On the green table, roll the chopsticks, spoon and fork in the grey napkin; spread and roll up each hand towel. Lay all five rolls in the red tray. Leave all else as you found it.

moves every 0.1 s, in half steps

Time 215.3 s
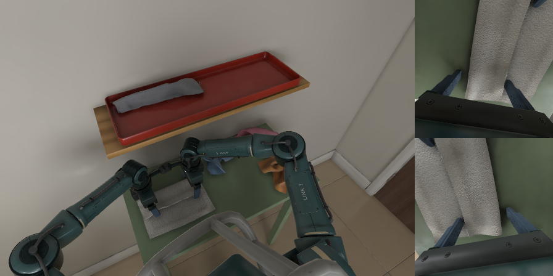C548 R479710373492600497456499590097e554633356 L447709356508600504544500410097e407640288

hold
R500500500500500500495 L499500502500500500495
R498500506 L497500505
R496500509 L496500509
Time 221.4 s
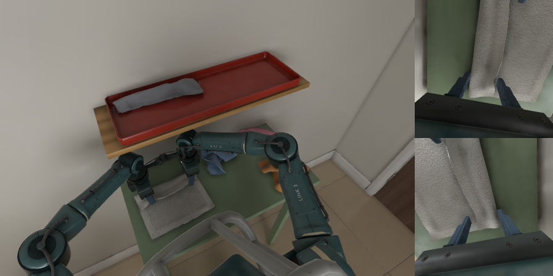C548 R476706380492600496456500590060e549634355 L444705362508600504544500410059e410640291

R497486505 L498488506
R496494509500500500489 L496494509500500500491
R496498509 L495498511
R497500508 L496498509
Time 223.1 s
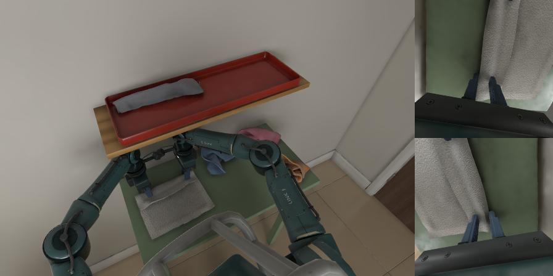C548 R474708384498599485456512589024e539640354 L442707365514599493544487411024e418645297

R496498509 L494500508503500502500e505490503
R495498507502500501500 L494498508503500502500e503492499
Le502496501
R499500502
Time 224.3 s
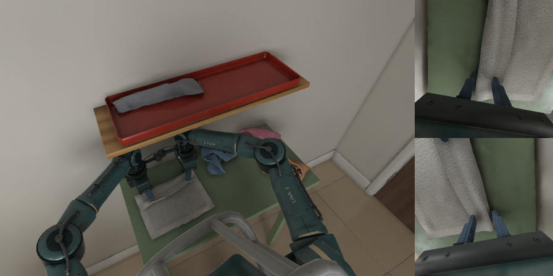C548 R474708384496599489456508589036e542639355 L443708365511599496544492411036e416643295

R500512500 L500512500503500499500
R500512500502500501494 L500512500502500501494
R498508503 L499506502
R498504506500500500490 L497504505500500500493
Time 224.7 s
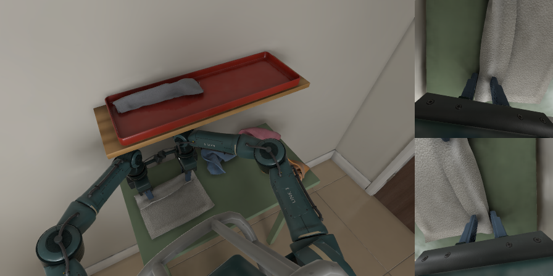C548 R474710384495599490456507589026e542639355 L443709365511599498544493411026e416644295

R497504508 L495504507
R497504508500500500494 L495504507500500500493
R497504508 L495502507
R497504508 L494502508
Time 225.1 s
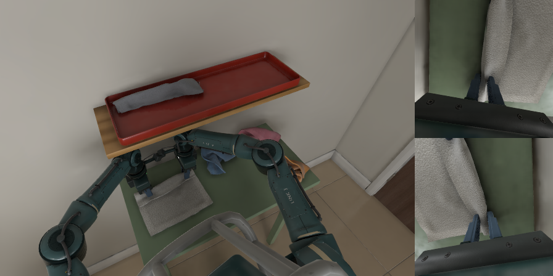C548 R473710385495599490456507589018e541640354 L442709366512599497544493411017e417644296

hold
hold
hold
R505504489502500501500 L504504491502500501500
R511504476503500502500 L511504481503500502500
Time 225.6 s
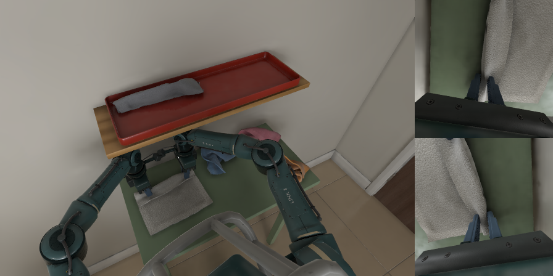C548 R473710385495599490456507590018e541640355 L442709366511599498544493411017e416644295

R514504469 L514504473503500502500
R514504469502500501500 L514504473
R516504470503500499500 L514504473502500501500
R515502471504500501517 L513502475503500502518
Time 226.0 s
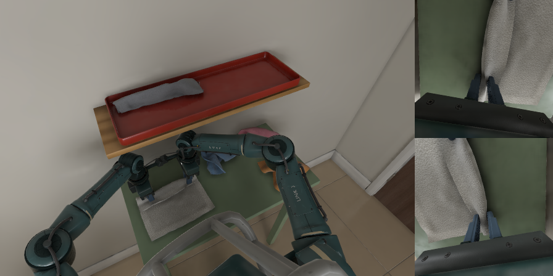C548 R476710379494600493456504590018e548636356 L445709361510600500544496411017e411642292

R509492480505500503500 L507494483505500503500
R504484491505500503529 L503484492505500503531e492478490
R501484498 L502482497
R500486500502500501525 L502486497502502501526
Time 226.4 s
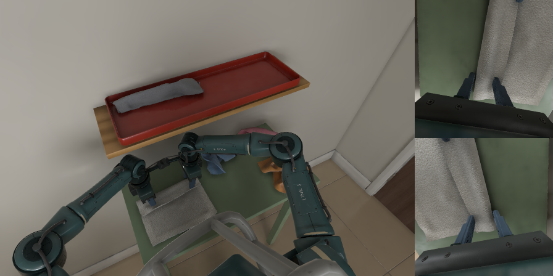C548 R478707376492600496456500590046e552633355 L446706358508600504545500411045e409639290

R500490500 L502492497
R500492500500500500520 L502492497500500500521
R500492500 L503490495
R500494500 L503492495
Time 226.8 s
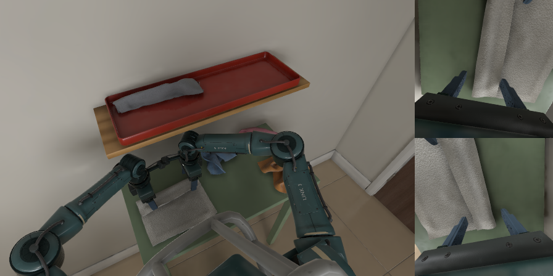C548 R478705376492600496456500590075e552633355 L446704357508600504544500410075e409637289

R500504500 L502504497
R500516500 L501516496
R500522500e494504501 L501522496
R500522500 L502520497
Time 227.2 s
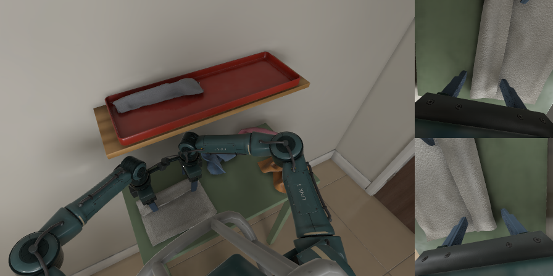C548 R478707376492600496456500590075e552633355 L447706357508600504544500410075e408638289

R501514498 L502512497
hold
hold
hold
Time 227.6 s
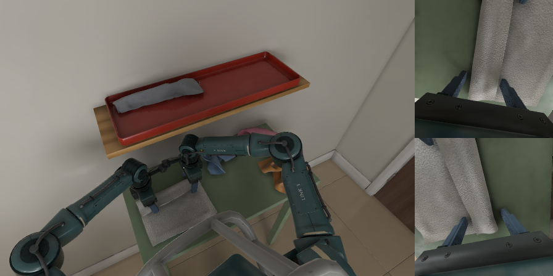C548 R478709376492600496456500590075e552634356 L447708356508600504544500410075e408639289

R498500503500500500497 L499502502501500498497
R497500505500500500494 L498502503
R495500507 L495502511500500500496
R495500511500500500497 L491500516500500500495
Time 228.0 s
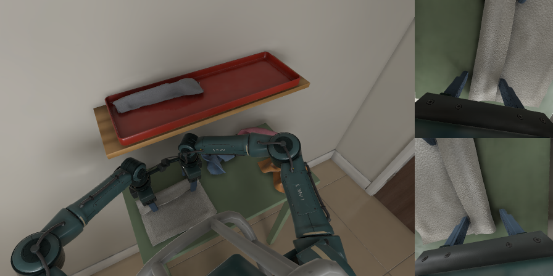C548 R477709377492600496456500590066e551634356 L446709358508600504544500410067e408640289

R494500513 L490500518
R495500511 L490500518500500500497
R495500511 L492500519
R494502513500500500495 L492500519500500500497
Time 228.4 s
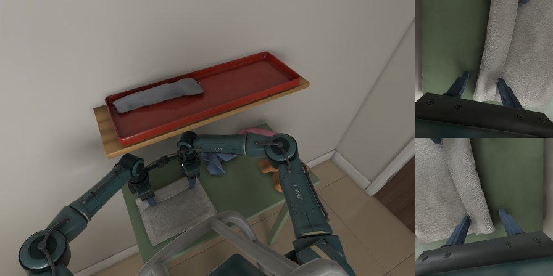C548 R476709380492600496456500590062e549635355 L444708362508600504544500410061e410641291

R494502513 L490500518
R494500513500500500497 L490500518500500500497
R494500513 L492500519
R495500511 L491500516
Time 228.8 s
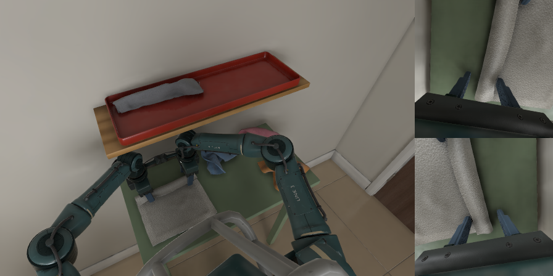C548 R474709382492600496456500590058e547636355 L442708366509600504544500410058e413642293

R498500506 L495500511
hold
R500500500
hold
L498500499
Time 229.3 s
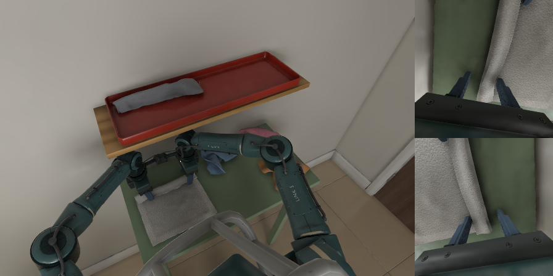C548 R474709383492600496456500590058e546637355 L442708367509600504544500410058e414643294

R502500497 L501500496
R503496492500500500496 L502498494500500500496
R503490495 L503492495
R502484497498500499493 L503484495499500502496
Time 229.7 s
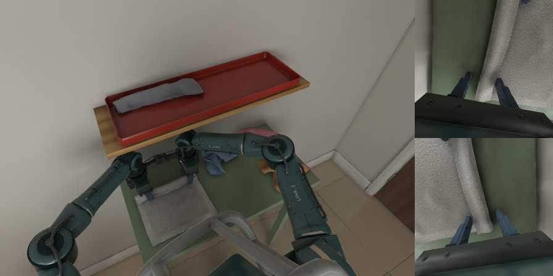C548 R475708382492600496456500590050e547636355 L442707366508600504544500410051e413642293

R502482497 L503482495497500501500e503486499
R499482497498500499489 L502484497497500498489e504486501
R500490500497500498500 L501490498497500498500
R498496503494500498487 L499496502495500497486
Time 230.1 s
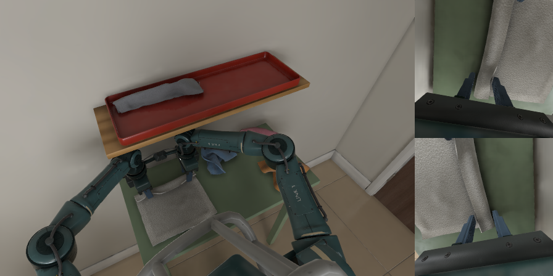C548 R475705382494600494456503590035e547635355 L443704365509600501544497410035e413640293

R497500505492500497500 L498500503493500495500
R497500505493500495500 L498502503494500498500
R498500503497500498500 L501500503496500499500
L502500501
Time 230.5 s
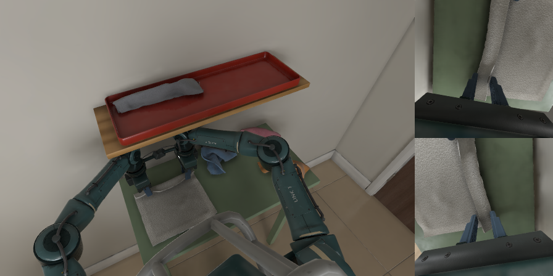C548 R474705382495599490456507590028e544636355 L442704366511599498544493411028e416641295

hold
hold
R500492500 L498490499
R500482500502500501500 L500482500502500501500
R500476500 L501476498
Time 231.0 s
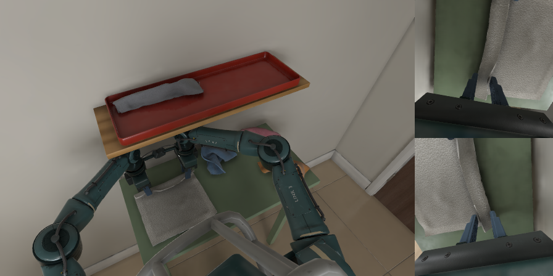C548 R474704382495599490456507590028e544635355 L442703365511599498544493411028e416640294

R499480504502500501500 L499480502502500501500
R493490517 L491488516503500499500
R486500527 L486500527
R490516518 L490516518500500500500
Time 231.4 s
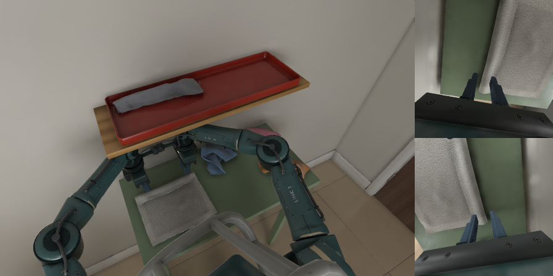C548 R473701386495599491456505590028e542636354 L441700368511599499544495410028e417640296

R499528502 L501526503
R504532491 L506532492
R506530487498500499500 L506532487498500499500
R507524490497500498500 L503524488496500499500
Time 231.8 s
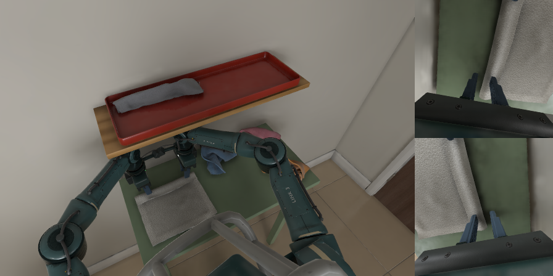C548 R473707385495599491456506590028e542639355 L441706367511599499544494410028e417643296

R505516493 L503516492496500499500
R502512494498500499500 L503510495
R501510496 L503510495498500499500
R501506498498500499500
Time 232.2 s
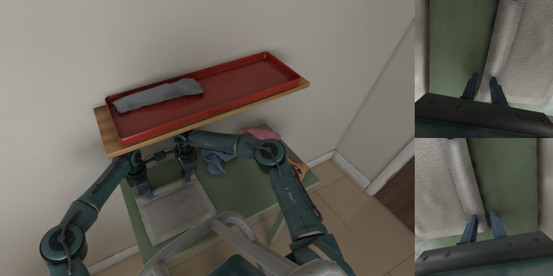C548 R474709383496599489456508589028e542640355 L442709366511599497544492411028e417645296

R501504498
hold
hold
R500502500500500500495 L500502500500500500495
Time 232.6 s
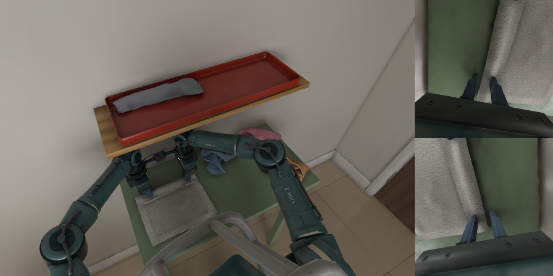C548 R474710383496599489456508589028e542640355 L442709366511599496544492411027e417645296

hold
R500504500500500500495 L500504500500500500495
R499504502500500500495
R499504502500500500495 L499504502500500500495
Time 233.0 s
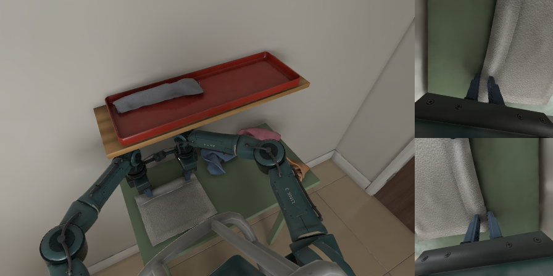C548 R474709383496599489456509589015e542640355 L442709366512599496544491411014e417645296

R499504502500500500495
R502504501500500500495 L499504502500500500496
hold
R501504503500500500497 L499504502500500500497
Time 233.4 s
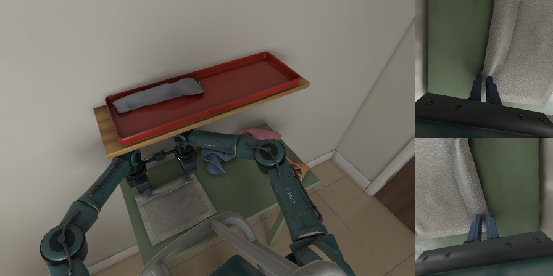C548 R474709383496599489456509589007e542640355 L442709366512599496544491411007e417645296

hold
R499504502500500500497 L500506500500500500497
hold
hold
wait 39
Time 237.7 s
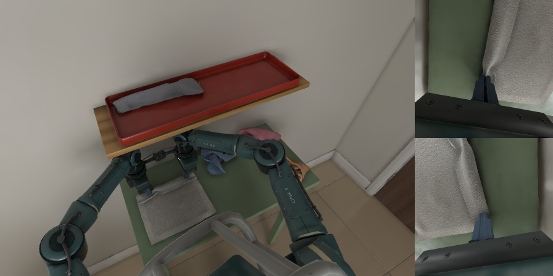C548 R474709383496599489456509589000e542640355 L442709366512599497544492411003e417645296

R500500500500500500508 L500500500500500500510e502490501
R499494502500500500534 L500494500500500500531e500492500
R501492503 L500494500e501496503
R500494500498500499500 L500496500498500499500
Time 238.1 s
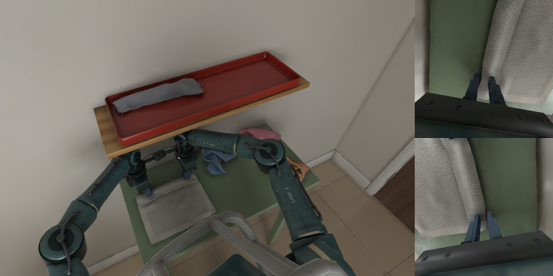C548 R474708383496599489456509589021e542639355 L442708366512599496544491411026e417644296

R500496500 L499496502
R499498502498500499500 L501498503497500498500
R499498502496500499500 L500498500496500499500
R500502500496500499500 L500500500496500499500
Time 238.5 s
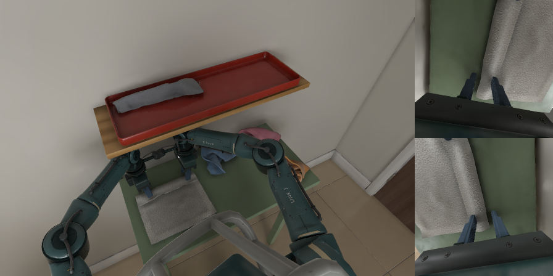C548 R474708384497599487456511589034e540640354 L442707366513599494544489411034e418644297

R499506497 L500506500
R500510500 L500510500
R500512500 L501512498
R500512500 L501510498
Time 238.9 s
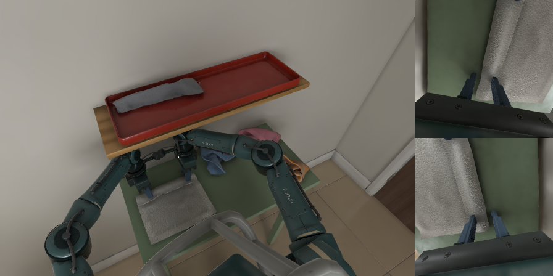C548 R474709384497599486456512589034e540641355 L442709366513599493544488411034e419645297

L500508500
hold
L500504500
hold
R500504500498500499494 L500504500500500500494
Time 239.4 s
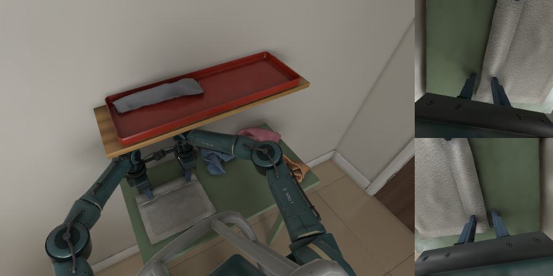C548 R474710383497599486456512589034e540641355 L442709366513599493544488411034e419645297

R500504500497500498500 L500504500497500498500
R500504500493500495491 L500504500493500495489
R499504502491500496500 L499504502492500494500
R499504502492500497493 L498504503492500497492
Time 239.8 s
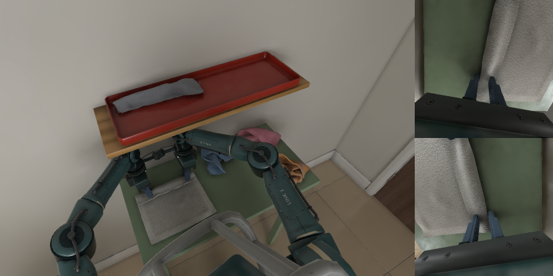C548 R474710383500598481457517588022e537643354 L442709366516598489544483412022e421647298

R501504503493500495500 L498504503492500497500
R501504503492500494500 L500504500492500497500
hold
L499504502498500499500
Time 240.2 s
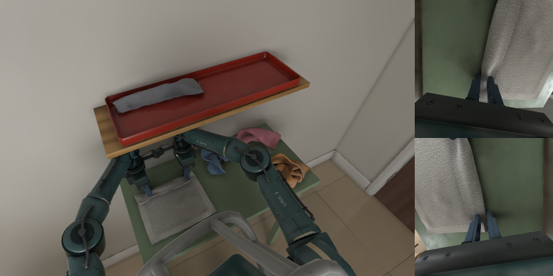C548 R474710384502597476457523587015e533645352 L442709366518597484543478413015e425648300

hold
hold
R500504500500500500495 L500504500500500500495
hold
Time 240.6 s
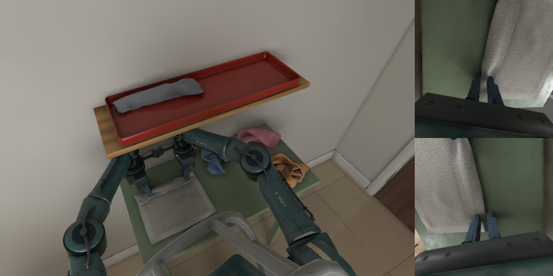C548 R474710384502597476457522588013e533645352 L442709366518597484543477413012e426649301

R502504501500500500496 L500504500500500500496
R502506501
L497504501500500500497
hold
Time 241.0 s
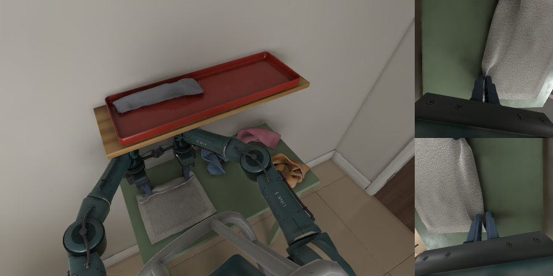C548 R474710384502597476457522588011e533645352 L442709366518597484543477413005e425649301

R502506501500500500497
L498506499
R502506501500500500497 L498506499499500502497
hold
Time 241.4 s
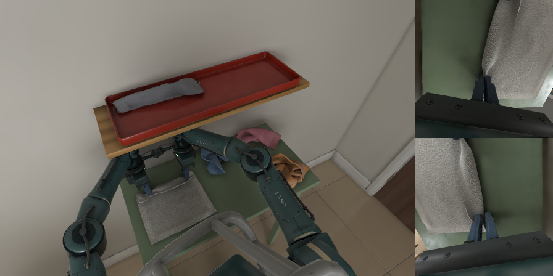C548 R474710383502597476457522588009e533645352 L442709366518597484543477413004e425649301

hold
R503498499509500504500 L498498499508500506504
R504488498519500508500 L499490497518500510500
R506484495524500511500e560452512 L499484494524500511500
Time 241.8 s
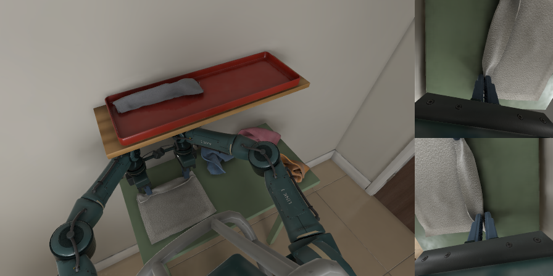C548 R474708383498599485457513589008e538641354 L442707366514599492544486411004e420646298

R505484493524500511497 L500482493525500513500e449460465
R506484492525500513500 L503482492525500513500e459456467
R507484490525500513500 L502484489525500513500e462464467
R508486488527500514500 L505486486527500514500e465468466
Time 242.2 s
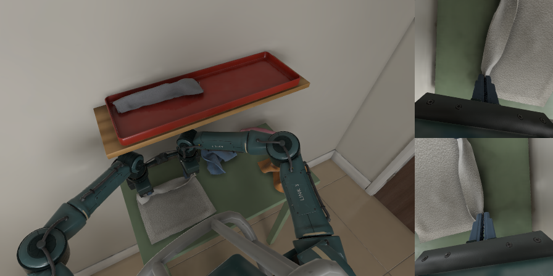C548 R475705381489599503456492590004e549632355 L443704364505599511544508411004e411638291

R507486486530500513497 L505488486529500515500
R509488484530500513500 L507488486529500515500
R507490486525498513500 L507488486527500514500
R504494491516498509504 L504492491517500507500
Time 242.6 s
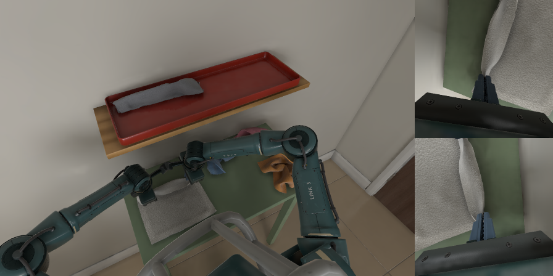C548 R477702378479595523458470586003e558625354 L445702361495595531542530414004e405632285

L501498496506500502500
hold
hold
L500500500
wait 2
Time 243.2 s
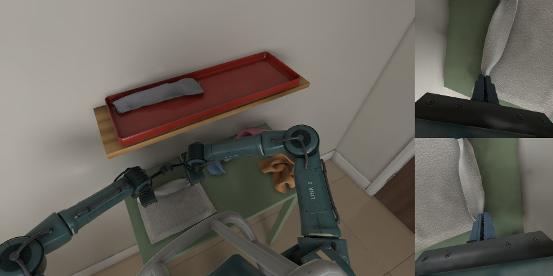C548 R477702378479595524458469585004e559624353 L445702360495595532542531415004e405631284

R497508508488502492490 L494508508489500495490
R493514517477502487500 L491514516476500489500
R493518522471500485500 L489518519470500487500
R494518520471500485500 L490516518470500487500
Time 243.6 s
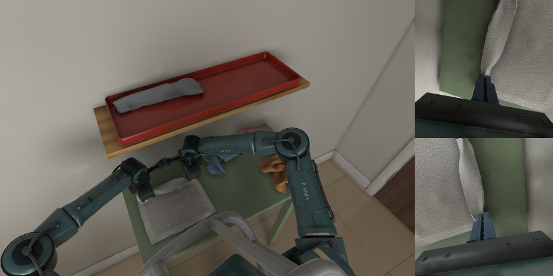C548 R475704380485598513457481588003e553629355 L444703363500598521544518412003e408636288

R493520517470500484500 L491518516469500486500
R494520513470500484510 L492520512470500484510
R497512508478500490509 L497512505479500488509
R499500502491500496538 L499500502491500496531
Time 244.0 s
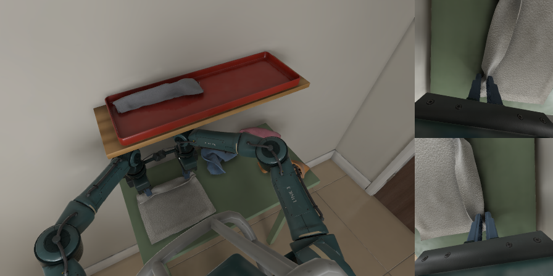C548 R474708383496599490456508590013e542638355 L442707366512599497544492410013e416643295

R501490498497500498500 L502490501497500501500
R501488498 L501490498498498499500e503490502
R500490500498500499500 L501492498498500499500
R501492498 L501492498498500499500
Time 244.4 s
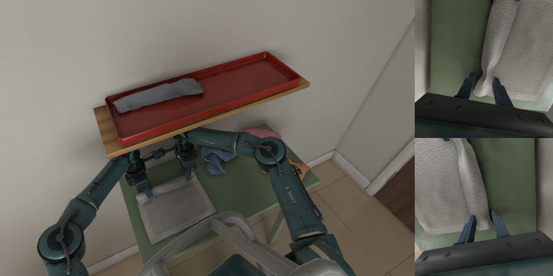C548 R474706383497599488456510589035e541637354 L442706366512599495544490411040e417642296

L501494498
hold
hold
hold
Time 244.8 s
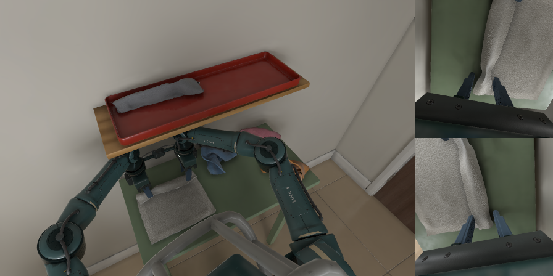C548 R474705383497599487456510589041e542637354 L442705365513599495544490411041e417642296

R493498493507500497494 L488500492503500507490
R489498485512500496500 L476500481505500513500
R485498480518500495500 L470498477506502516500
R487500484515500496500 L473500479506502516500
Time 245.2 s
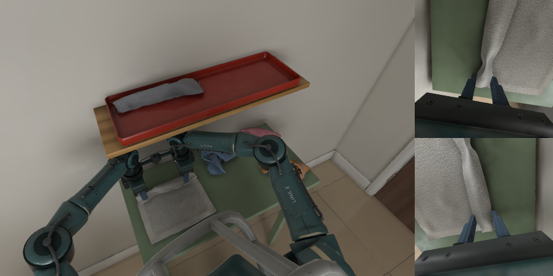C548 R472705380500600497456503590035e541634354 L438704362503600498544497410031e413639292

R492506490509498497500 L483506489
R498512496 L493514495
R500518500 L500516500
R500518500 L502516501
